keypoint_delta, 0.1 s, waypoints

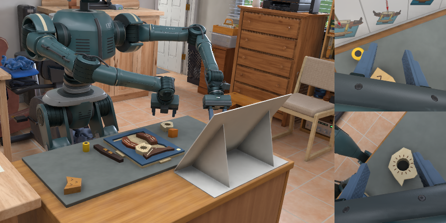R 23 545 1453, 0 76 65, 100 1 -1, 73. L 247 543 1361, 9 76 -65, -99 1 -13, 43. Base. Camera 633, 2 35 94, 100 -7 0

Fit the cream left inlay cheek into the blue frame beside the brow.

R521517509494502494494502502 L539505506537498495531498521 B500500500
